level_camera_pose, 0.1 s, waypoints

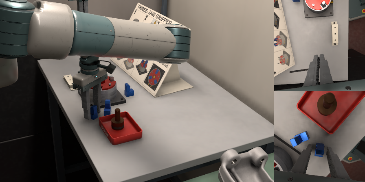R -151 714 1143, 0 100 0, -58 0 -82, 42. L -215 510 1497, 0 100 -1, -88 0 -48, 4. Base. Camera 735, 1 48 88, 100 -1 0
R462679536500600500442500418042 L446627624500600499412500452004 B500500500

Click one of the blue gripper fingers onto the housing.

R462678536500600500442500418000 L446627624500600499412500452000
